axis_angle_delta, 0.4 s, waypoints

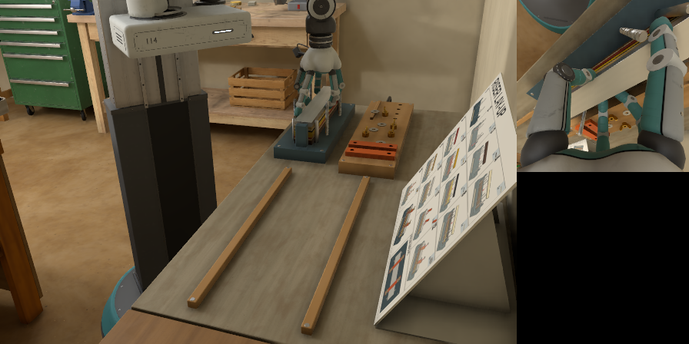R 274 356 59, 0 0 -100, 72 70 0, 43, tips 0 -31 146, 95 -33 142, 17 23 146, -17 23 146, -96 -34 142. Camera 1382 -328 491, -82 37 -44, 43 90 -5

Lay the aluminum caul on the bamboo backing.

position: -0.1 0.0 -0.1; rotation: -0.98 0.08 0.16 0.1; gripper: 4.4; thumb: 0.0 -0.1 0.0; index: 0.0 0.1 0.0; middle: 0.1 0.0 0.0; ring: -0.1 0.0 0.0; little: 0.0 0.0 0.1
